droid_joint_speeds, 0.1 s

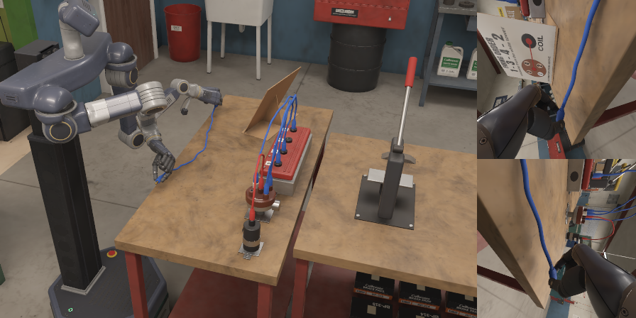R joints -37 97 -132 88 87 -108 103, 317 -12 52, 0 -80 -60, 100 0 0, 4, tips 15 34 124, 16 60 126, 7 46 62, -10 42 56, -22 42 51. L joints 88 11 -26 106 21 -56 -82, 321 632 54, 1 80 -60, -100 2 0, 5, tips 15 -32 124, 16 -59 126, 7 -45 64, -10 -43 57, -21 -41 52. Torso joints 584. Base. Camera 1040 -1425 1137, -24 81 -54, 96 29 1

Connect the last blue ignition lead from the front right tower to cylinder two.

[0.00, 0.00, 0.00, 0.00, 0.00, 0.00, 0.00, 1.00, 0.000, 0.000, 0.000, 0.000, 0.000, 0.000, 0.000, 0.000, 0.000, 0.000, 0.000, 0.000, 0.000, 0.000, 0.000, -0.01, 0.07, 0.02, 0.12, -0.02, -0.17, 0.08, 1.00, 0.009, -0.036, -0.010, 0.009, 0.034, -0.018, 0.000, 0.000, 0.000, 0.000, 0.000, 0.000, 0.000, 0.000, 0.000, 0.000, 0.000, 0.000, 0.00]
